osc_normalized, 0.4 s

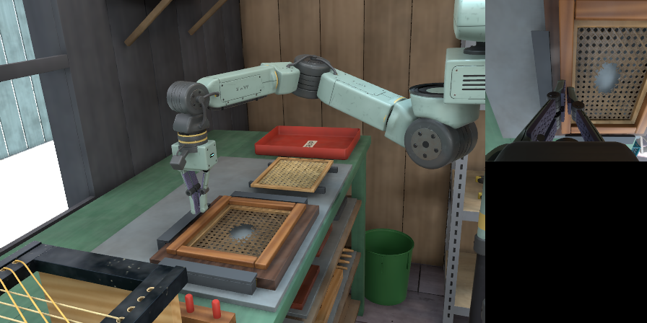R 718 177 86, 0 0 -100, -100 0 0, 2. Base. Camera 234 996 505, 39 -86 -32, -92 -39 -8

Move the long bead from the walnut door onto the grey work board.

[0.000, 0.000, 0.000, 0.000, 0.000, 0.000, 0.48, 0.000, 0.000, 0.000]
